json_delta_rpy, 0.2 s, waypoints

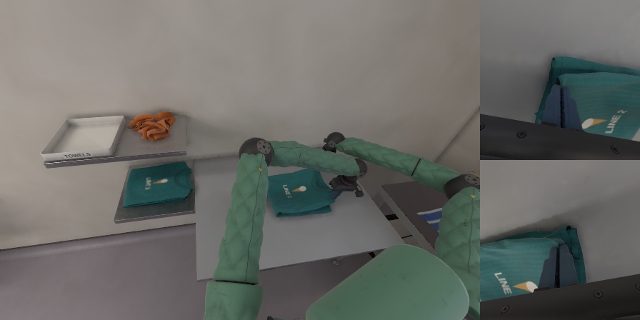R 887 -315 99, 13 16 -98, 1 -99 -16, 2. L 675 -324 96, 5 15 -99, -3 99 15, 2. Base. Camera 33 227 966, 73 -9 -67, -10 -99 2

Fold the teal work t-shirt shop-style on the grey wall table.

{"right": {"position": {"x": 0.9, "y": -3.1, "z": -2.9}, "rotation": {"roll": -0.3, "pitch": -0.4, "yaw": -0.1}, "grip": 0.01}, "left": {"position": {"x": 0.8, "y": -3.1, "z": -3.7}, "rotation": {"roll": -0.3, "pitch": -0.1, "yaw": 0.0}, "grip": 0.01}, "base": {"forward": 0.0, "left": 0.2, "turn_left": 0.0}}
